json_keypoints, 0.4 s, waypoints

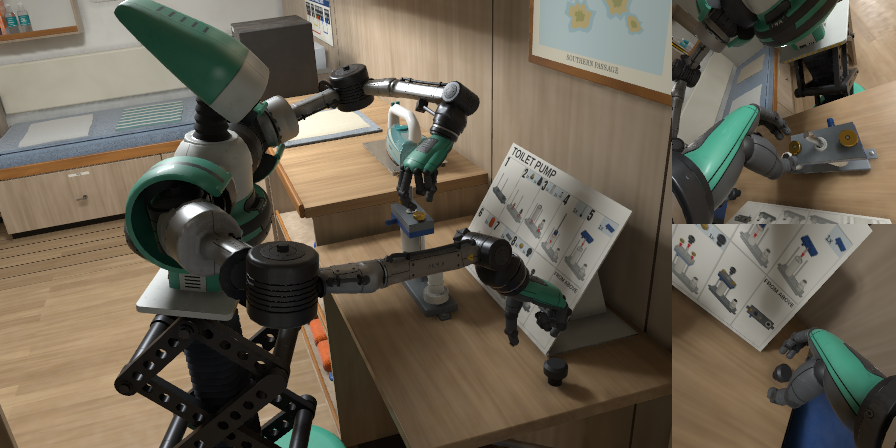R 623 -208 889, 0 0 -100, 91 41 0, 58, tips 15 10 124, 24 83 125, 6 83 125, -10 40 66, -21 39 59. L 443 96 1018, -1 0 -100, 78 63 -1, 35, tips 16 -22 124, 24 -71 126, 6 -72 126, -10 -40 62, -21 -39 56. Base. Camera 434 -1132 1550, -13 90 -42, 99 9 -10
{"right": {"points": [623.7, -208.1, 1008.9, 587.7, -223.6, 889.0, 658.6, -191.5, 888.9], "thumb": [15.2, 10.1, 124.2], "index": [23.6, 82.7, 125.0], "middle": [6.2, 83.0, 125.2], "ring": [-9.8, 40.4, 65.9], "little": [-21.2, 38.9, 59.5]}, "left": {"points": [443.5, 96.5, 1138.0, 464.2, 113.2, 1017.8, 421.4, 78.8, 1018.2], "thumb": [15.7, -21.6, 124.4], "index": [24.0, -71.4, 125.5], "middle": [6.0, -71.6, 125.5], "ring": [-9.7, -40.0, 61.7], "little": [-21.2, -39.1, 55.9]}, "base": [0.0, 0.0, 0.000]}

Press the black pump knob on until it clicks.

{"right": {"points": [657.7, -228.9, 982.2, 620.7, -240.1, 862.1, 695.7, -219.0, 862.3], "thumb": [15.2, 10.2, 124.2], "index": [23.5, 83.0, 124.8], "little": [-20.9, 38.8, 59.5]}, "left": {"points": [463.5, 120.2, 1143.4, 478.1, 142.0, 1023.2, 447.6, 97.0, 1023.6], "thumb": [15.4, -22.2, 124.4], "index": [23.9, -71.3, 125.6], "middle": [5.9, -71.4, 125.8], "ring": [-9.8, -40.4, 64.8], "little": [-21.3, -39.1, 58.3]}, "base": [0.1, 0.0, 0.000]}
